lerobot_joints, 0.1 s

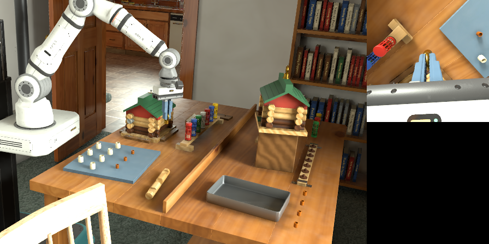R joints -5 28 97 0 56 -133, 605 45 145, 0 0 -100, -68 -74 0, 5. Torso joints 417. Base. Camera 1019 -1492 654, -21 93 -32, 97 24 6
{"j1.pos": -4.6, "j2.pos": 27.9, "j3.pos": 96.6, "j4.pos": 0.3, "j5.pos": 55.5, "j6.pos": -132.9, "grip.pos": 5, "t1.pos": 416.7, "forward.pos": 0.0, "left.pos": 0.0, "turn_left.pos": 0.0}

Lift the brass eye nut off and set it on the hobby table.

{"j1.pos": -1.6, "j2.pos": 32.4, "j3.pos": 94.4, "j4.pos": -0.2, "j5.pos": 52.9, "j6.pos": -126.1, "grip.pos": 0, "t1.pos": 416.6, "forward.pos": 0.1, "left.pos": 0.0, "turn_left.pos": 0.0}
